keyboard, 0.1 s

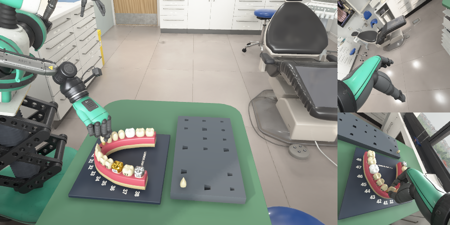R -211 496 618, 0 100 -1, 81 -1 -58, 3, tips 15 34 124, 16 59 126, 6 45 63, -10 43 56, -22 42 51. L -430 306 1479, 0 100 0, -98 0 -22, 96, tips 15 12 123, 21 -106 124, 4 -106 125, -13 -107 122, -28 -104 102. Base. Camera 584, 0 55 84, 100 1 0

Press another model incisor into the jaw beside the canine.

R> f2 x3
